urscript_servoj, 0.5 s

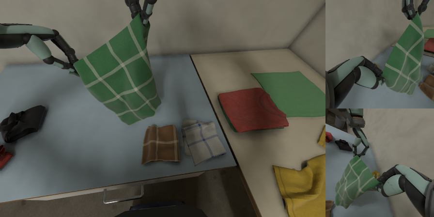R joints 122 52 -55 101 125 -101 71, 491 2 459, 0 0 -100, 74 67 0, 0, tips 11 42 101, 17 44 104, 5 47 105. L joints 70 75 -16 123 121 -94 85, 486 166 368, -13 -42 -90, -96 27 1, 0, tips 11 -39 102, 17 -45 104, 3 -42 103. Torso joints 126. Base. Head -5 38. Camera 228 -7 565, 57 -7 -82, -8 -100 3
servoj([2.1351, 0.9017, -0.9603, 1.7570, 2.1815, -1.7711, 1.2464]) # right
rq_move(255) # right
set_thumb([0.011, 0.042, 0.101]) # right
set_index([0.017, 0.044, 0.104]) # right
set_middle([0.005, 0.047, 0.105]) # right
servoj([1.2243, 1.3156, -0.2812, 2.1397, 2.1032, -1.6396, 1.4816]) # left
rq_move(255) # left
set_thumb([0.011, -0.039, 0.102]) # left
set_index([0.017, -0.045, 0.104]) # left
set_middle([0.003, -0.042, 0.103]) # left
set_torso([0.126])
set_base([0.000, 0.000, 0.0000])
set_head([-0.0870, 0.6644])

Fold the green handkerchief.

servoj([2.1652, 0.9692, -1.0889, 1.8753, 2.0936, -1.7824, 1.5643]) # right
rq_move(254) # right
set_thumb([0.017, 0.063, 0.088]) # right
set_index([0.017, 0.027, 0.095]) # right
set_middle([0.004, 0.036, 0.100]) # right
servoj([1.5053, 1.3429, -0.5325, 2.1980, 2.0605, -1.8584, 1.7555]) # left
set_thumb([0.017, -0.063, 0.087]) # left
set_index([0.017, -0.026, 0.095]) # left
set_middle([0.004, -0.037, 0.100]) # left
set_base([0.000, 0.000, -0.0001])
